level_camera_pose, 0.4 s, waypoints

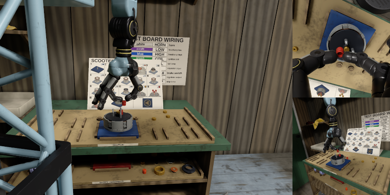R -82 257 829, 0 100 1, -89 1 -45, 9, tips 0 -20 158, 30 100 173, 0 12 160, -30 106 171. Camera 405, 1 28 96, 100 -4 0
R479564457500600501411501455009t500500500i500500500m500500500r500500500

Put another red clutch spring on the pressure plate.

R477567454500600500412500452000t500503498m500495498
